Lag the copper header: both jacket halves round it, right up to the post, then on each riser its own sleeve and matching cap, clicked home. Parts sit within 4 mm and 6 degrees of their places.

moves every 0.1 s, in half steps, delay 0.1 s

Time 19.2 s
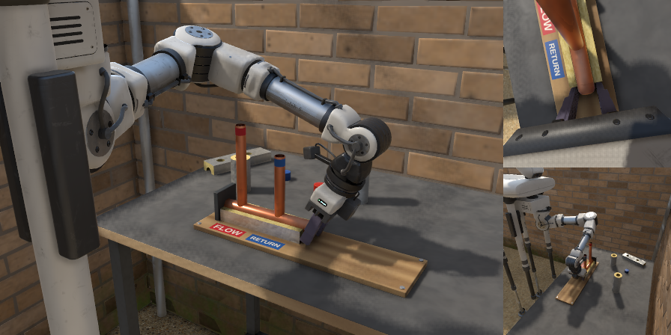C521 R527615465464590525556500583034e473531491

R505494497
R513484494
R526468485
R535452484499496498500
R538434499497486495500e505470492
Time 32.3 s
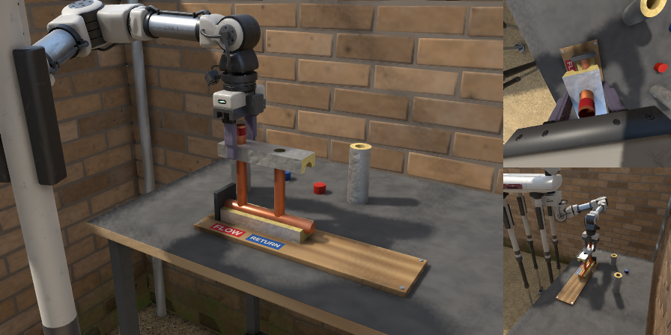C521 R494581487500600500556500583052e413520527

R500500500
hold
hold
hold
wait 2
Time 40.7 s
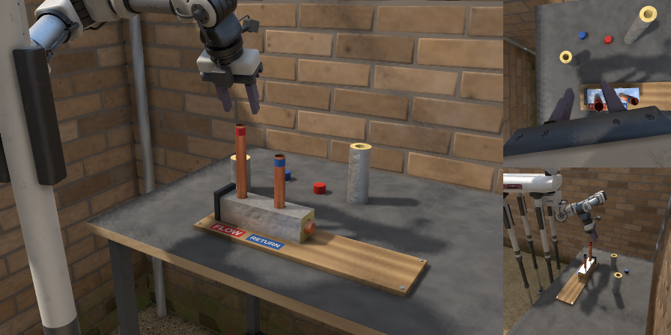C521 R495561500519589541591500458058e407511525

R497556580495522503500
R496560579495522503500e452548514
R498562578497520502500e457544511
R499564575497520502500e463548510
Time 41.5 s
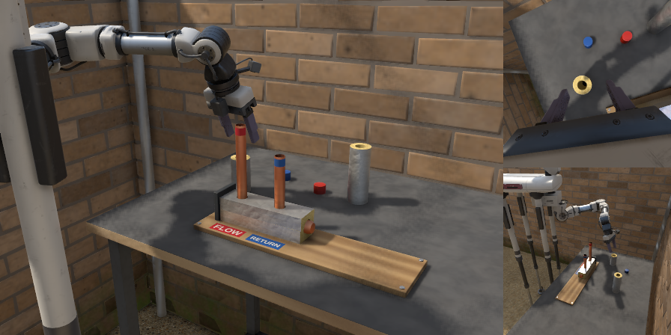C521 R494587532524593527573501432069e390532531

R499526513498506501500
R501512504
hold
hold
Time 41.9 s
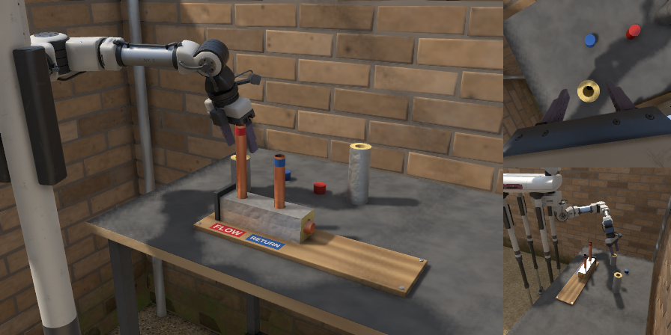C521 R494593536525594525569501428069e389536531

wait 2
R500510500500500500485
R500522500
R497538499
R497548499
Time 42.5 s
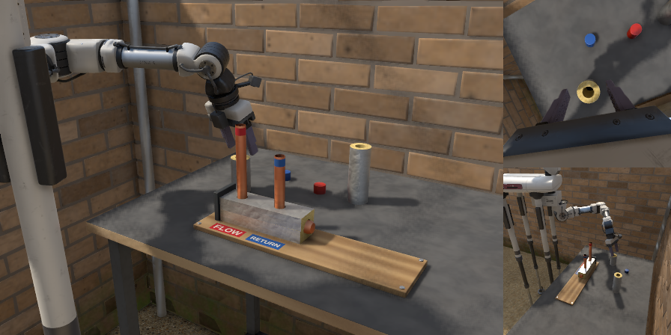C521 R494595536525594525570501428061e389537531

R500552500
R500550500e505518504
R500540500
R500528500
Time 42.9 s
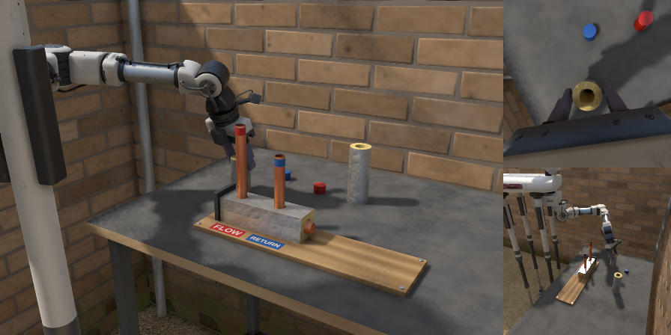C521 R493606536525594525569501428054e389542531

R500516500
hold
hold
hold
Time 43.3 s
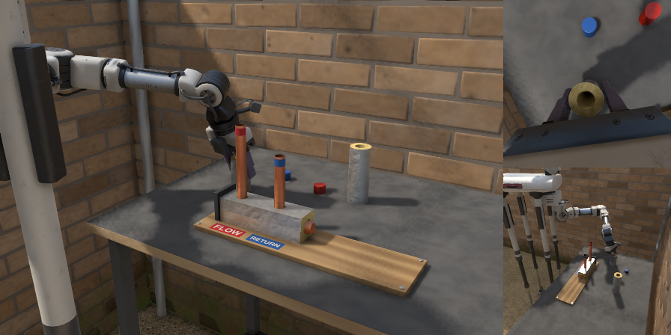C521 R493609536525594525569501428054e389544531

hold
R500500500500500500490
hold
hold
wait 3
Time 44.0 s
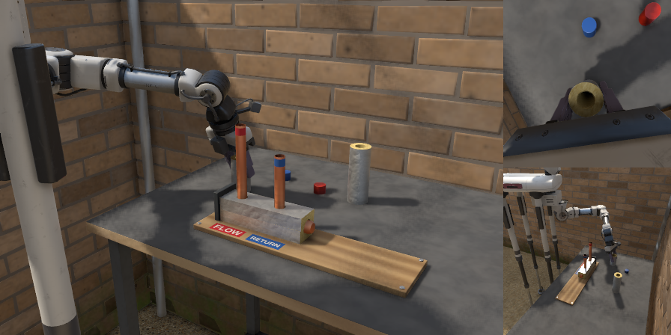C521 R493609536525594525569501428045e389544531

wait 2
R500490500
R500474500
R501450497
R499432491501498502500
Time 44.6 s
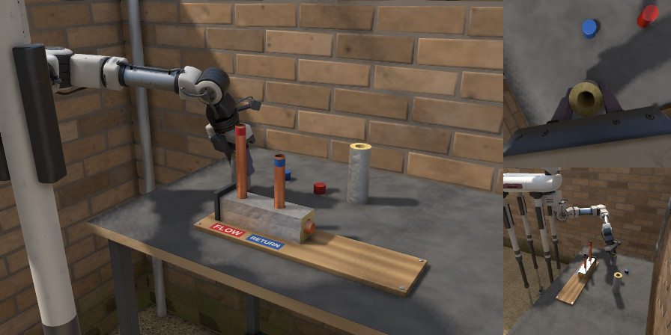C521 R493607536525594525569501428045e389543531

R502414482500494500500
R505402471500494500500e511444495
R505400461500494500500e514438493
R507402455500494500500e521442491
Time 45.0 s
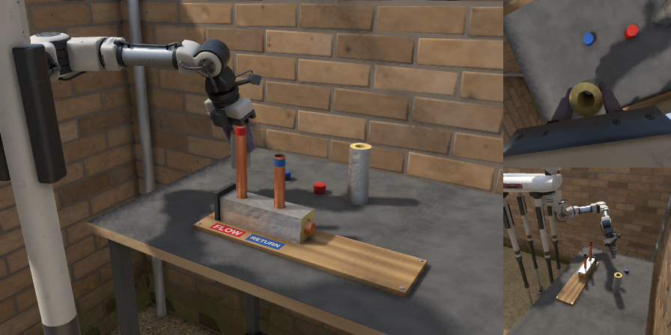C521 R494590532524594526572501430045e390534531

R508404450500494500500e521446491
R508408442500494500500e524446489
R509412437498494501500e532446486
R510416434498494501500e535448484
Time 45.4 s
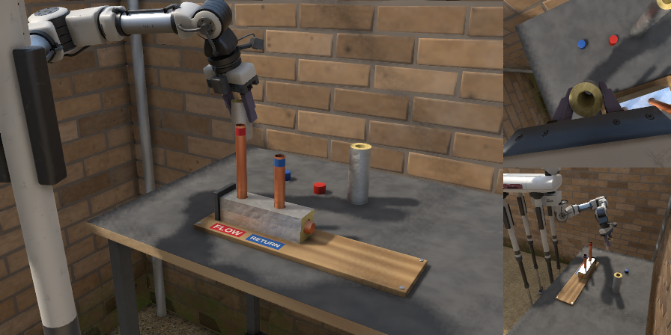C521 R495569522523593527575501434045e394522529

R511420429500494500500e538448482
R510426424500496500500e543450479
R511432419500496500500e544450476
R513442413500494500500e558468479
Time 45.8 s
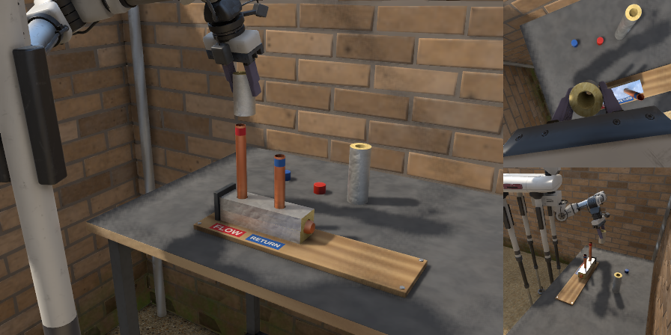C521 R498552506522593528577501437045e402511525

R514460405500494500500e571488485
R515484402498494501500
R513526413500494500500
R508562432500494500500
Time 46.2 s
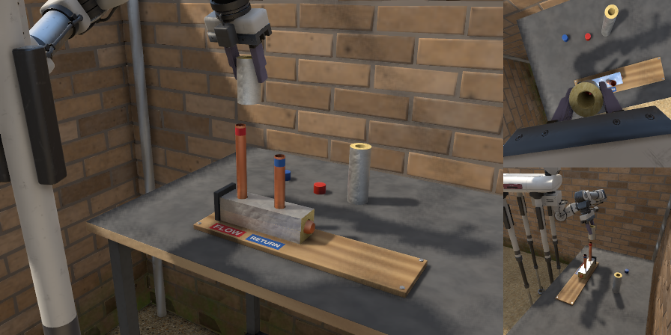C521 R501543487521593529580500440045e415506521

R504580459500496500500
R501576480498496501500e520520501
R500556493
R501534497500498500500
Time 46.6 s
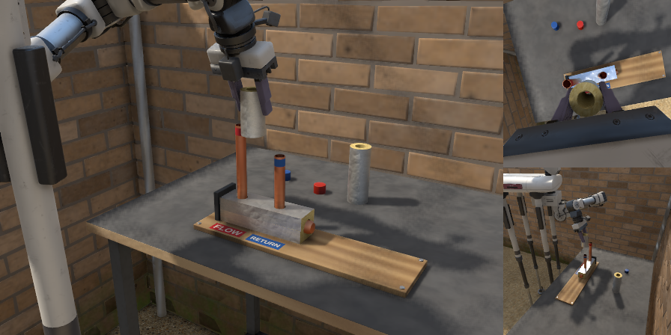C521 R502557477520593530582501443045e423508520

R500516500
R500506500
hold
hold
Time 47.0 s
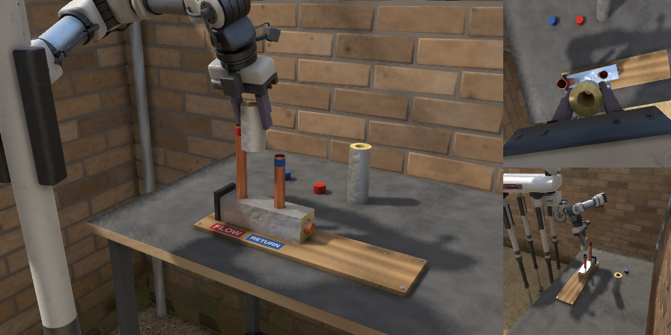C521 R502562476519593530583501444045e424510520

R507500500
R519500500
R535502499
R548502500
R549508499
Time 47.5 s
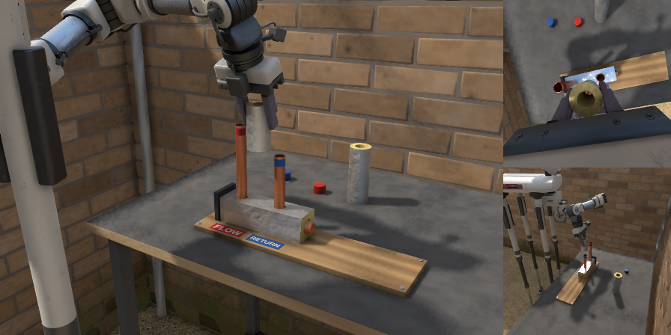C521 R506562476519593530583501444045e427510520

R543512500e530502488
R526518500
R509520499
R500518500
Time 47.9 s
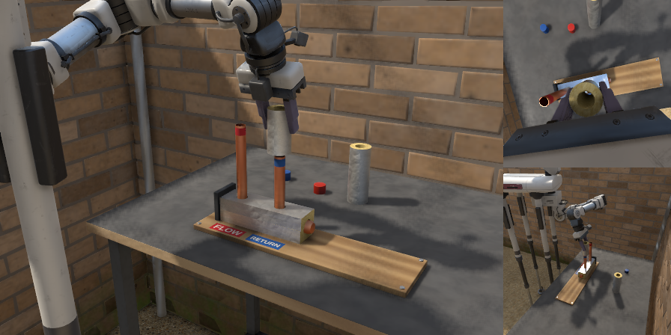C521 R514565476519593530583501444045e433511517

R500512500
R500506500
hold
hold
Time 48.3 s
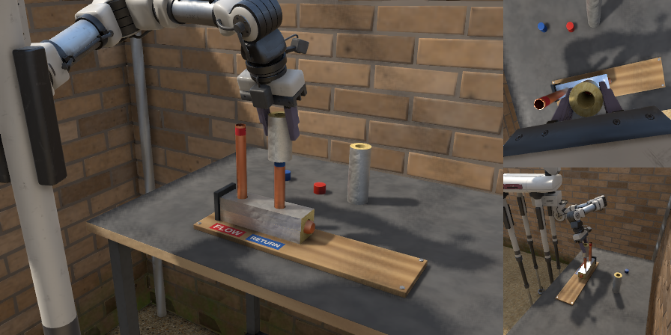C521 R514568476519593530583501444045e434513517

R500504500500500500496
R500506500
R500508500
R500512500
R500524500500500500496
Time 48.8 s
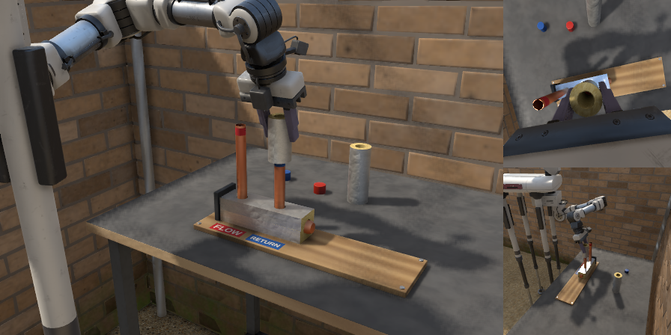C521 R514568476519593530583501444043e434513518

R500534500
R500546500
R500556500500500500506e504522507
R500560500e506524506
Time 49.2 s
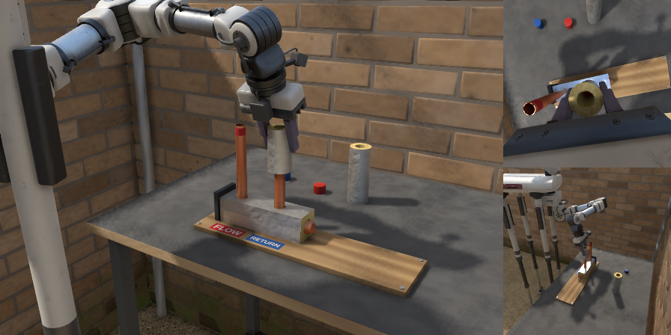C521 R514575476519593531583501444045e435516518

R500560500e506526506
R500558500e506528506
R500552500498500501506e507522503
R500538500e506516501
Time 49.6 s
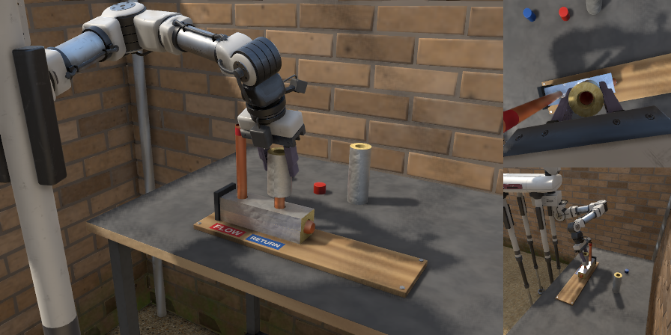C521 R514587476519593531583501444046e436522519

R501524502e502514503
R500512500
hold
hold
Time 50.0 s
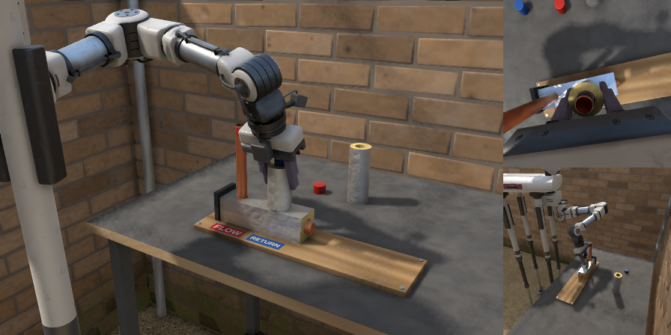C521 R514592476519593530583501444046e437524520

hold
R500500500500500500521
hold
hold
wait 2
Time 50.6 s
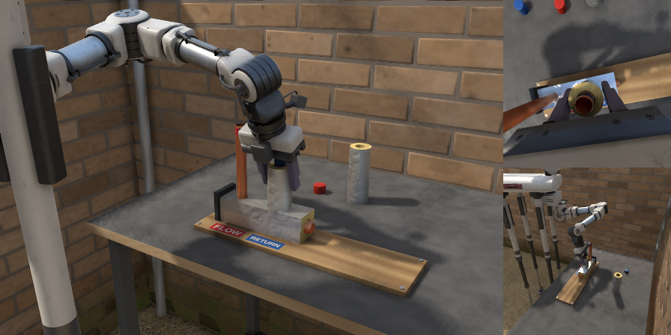C521 R514593476519593530583501444060e437524520

hold
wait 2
R501490502
R501476502500500500503
R500454500
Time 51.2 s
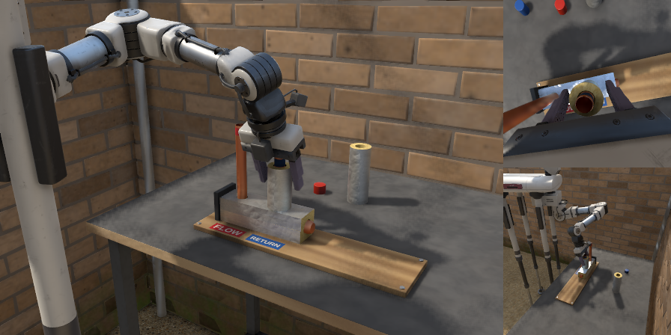C521 R514591477519593530583501444067e437524520

R504436502502502499500
R520434516502508499500e491468494
R539446534500514500500e491476497
R561466553500520500500
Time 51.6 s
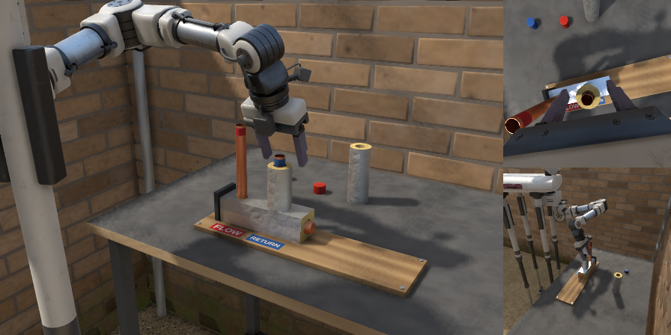C521 R517579479521593530581501441070e435519519

R577482567501524497500
R584494570501526497500
R585498571501526497500e519522497
R585500571503526498500e523518492
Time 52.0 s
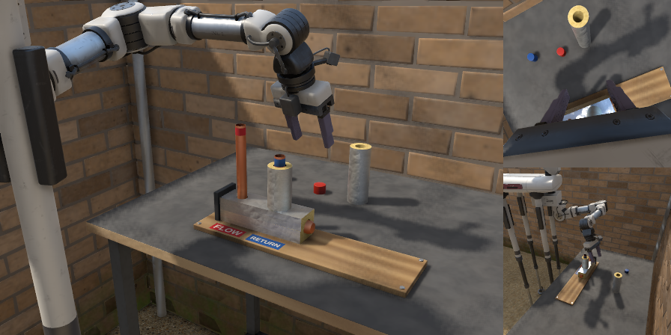C521 R533575492526593526569501428070e436521519

R585502571503526498500e528520489
R585508571502528496500e533528488
R582512571502528496500e538532485
R574518562501524497500e540532481
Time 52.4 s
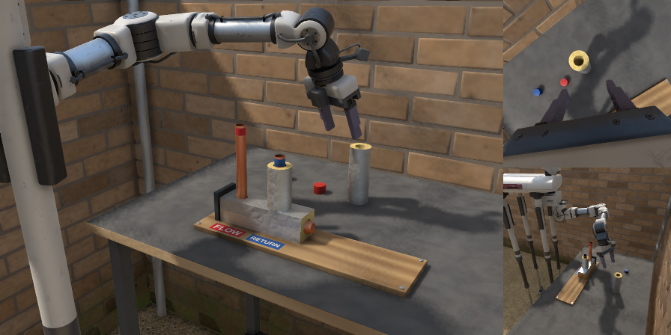C521 R550576507531593521554501416070e443525517

R562520551501520497500
R542520535502514499500
R524518518502508499500
R509512506502504499500
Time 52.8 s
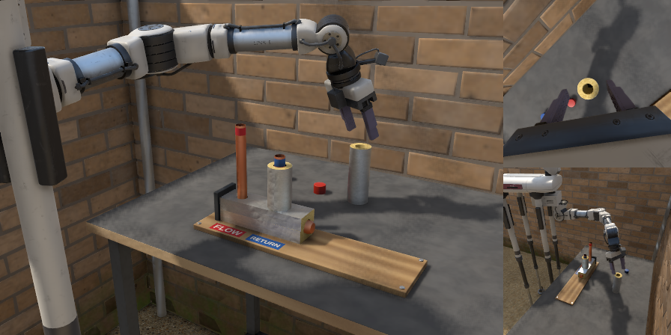C521 R561580517534593517543501409070e450531513

hold
hold
R502500499
hold
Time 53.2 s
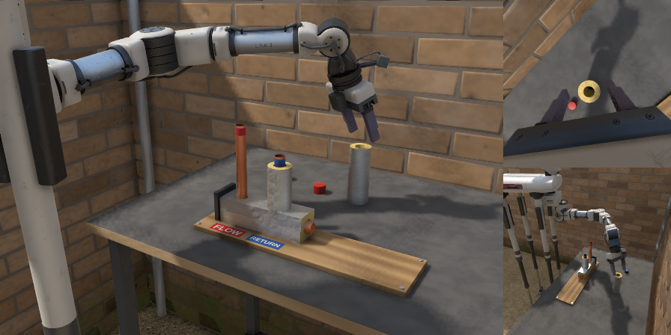C521 R562581517535592517542501409070e451532513

R500502500500500500484
R500510500
R500520500
R500536500
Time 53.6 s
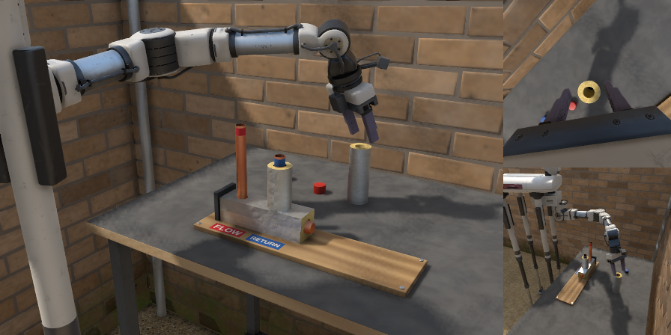C521 R562582517535592517542501409055e451533513

R500550500
R498554501e498520504
R500552500
R500538500
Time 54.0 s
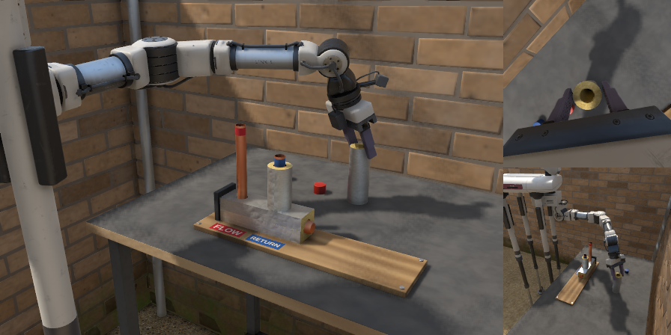C521 R562592517534592517542501409054e451537513

R500528500
R500514500
hold
hold
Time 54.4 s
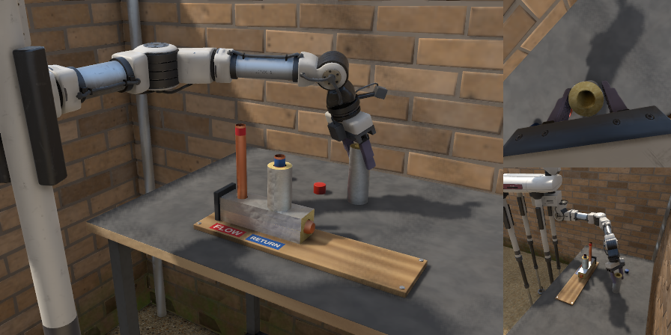C521 R562597517535592517542501409054e451540513

hold
hold
R500500500500500500491
hold
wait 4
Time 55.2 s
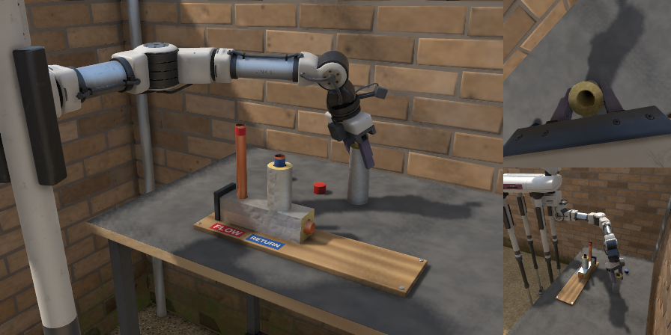C521 R562597517535592517541501409045e451540513

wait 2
R500490500
R498476501
R492456498
R484440494
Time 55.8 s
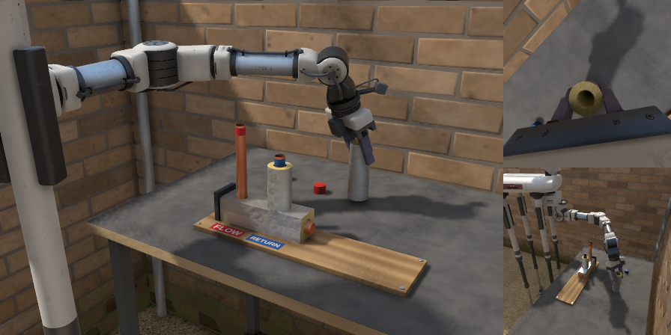C521 R561594517535592517542501409045e451539513

R469424489e471452514
R452416486
R439418483
R434422479
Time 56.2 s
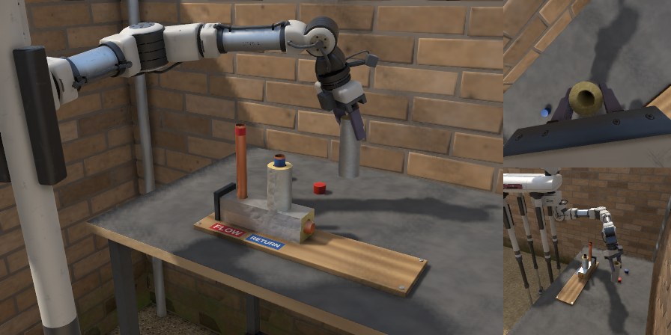C521 R554578515535592517542502409045e445531516

R430426476e444454520
R427428476e440454518
R424430475e440458515
R422434475e437462513
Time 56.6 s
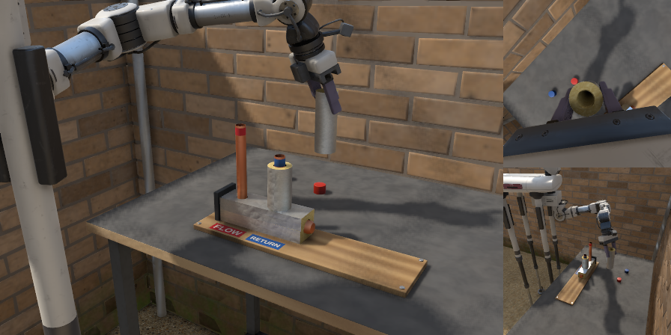C521 R539562510535592517542501409045e433521521

R420438473e436464511
R419440474e436466508
R418442472e438474507
R415444472e446500512
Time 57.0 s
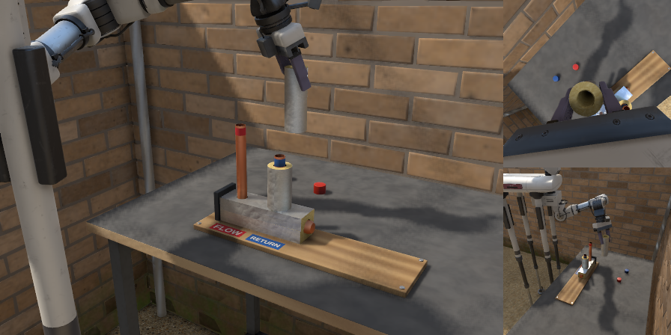C521 R522549504535592517542501409045e419513523

R414446470e448506512
R412450471498498501500e442494507
R409458471e436488504
R409466471e435490502
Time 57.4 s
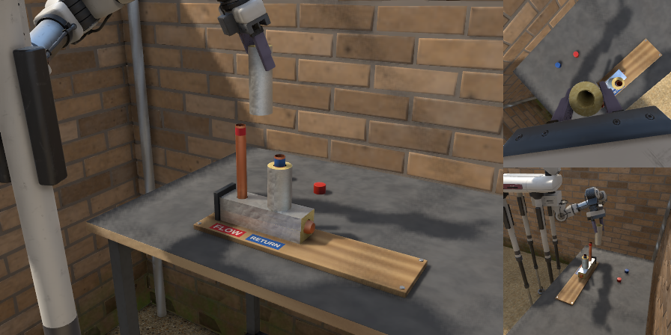C521 R504538498535592517542501409045e407512525

R419486474e440500503
R434506479e447508503
R458518487
R480520494
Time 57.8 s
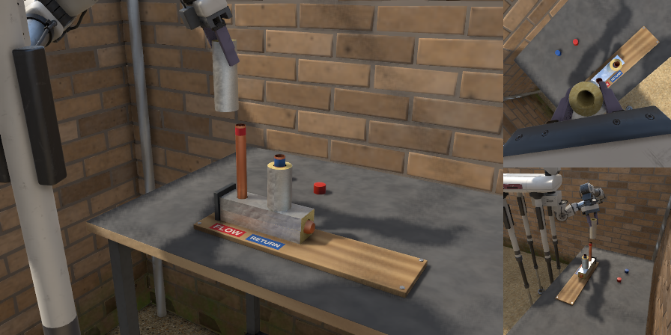C521 R488536493535592517542501409045e394512526

R493514497
hold
hold
hold
R511500495
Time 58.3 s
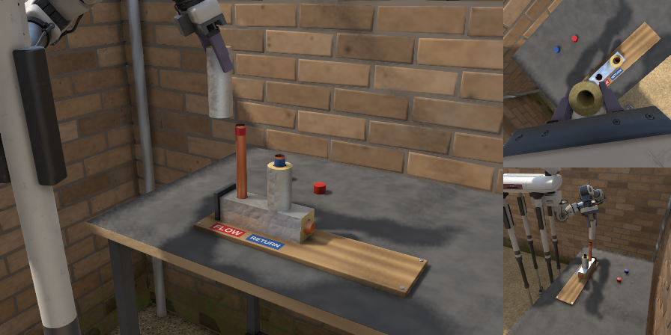C521 R487538493535592517542501409045e392513526

R524502489
R541502483
R550506477
R537516483
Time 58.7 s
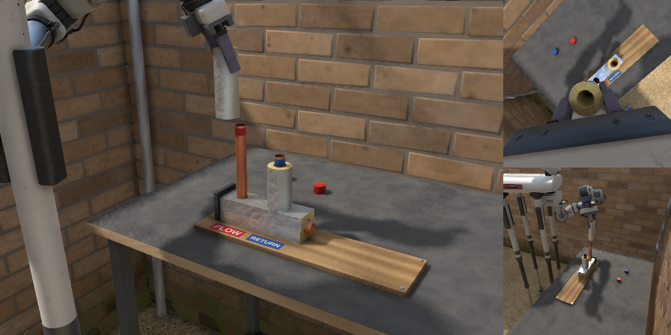C521 R491539491534592517542501409045e397512526

R516526492e513502501
R503524498e498502501
R500516500e497504502
R500508500
